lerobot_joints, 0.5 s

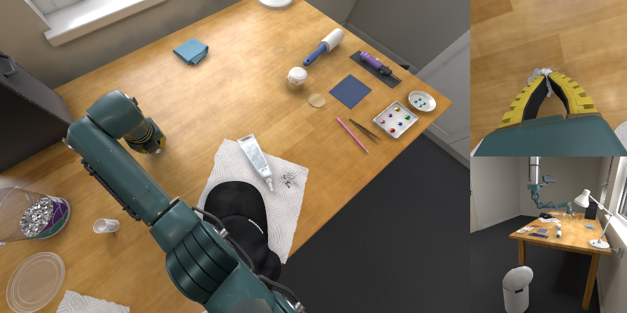R joints -9 32 52 20 -2 -93 8, 581 18 757, 20 0 -98, 1 -100 0, 0. Torso joints 182. Base. Camera 244 -34 1273, 29 -22 -93, -61 -79 0
{"j1.pos": -8.5, "j2.pos": 32.3, "j3.pos": 52.1, "j4.pos": 19.7, "j5.pos": -1.8, "j6.pos": -92.8, "j7.pos": 7.9, "grip.pos": 0, "t1.pos": 181.9, "forward.pos": 0.0, "left.pos": 0.0, "turn_left.pos": 0.0}

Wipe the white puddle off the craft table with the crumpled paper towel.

{"j1.pos": -10.5, "j2.pos": 33.9, "j3.pos": 50.3, "j4.pos": 19.2, "j5.pos": -2.2, "j6.pos": -92.2, "j7.pos": 9.8, "grip.pos": 0, "t1.pos": 181.8, "forward.pos": 0.0, "left.pos": 0.0, "turn_left.pos": 0.0}
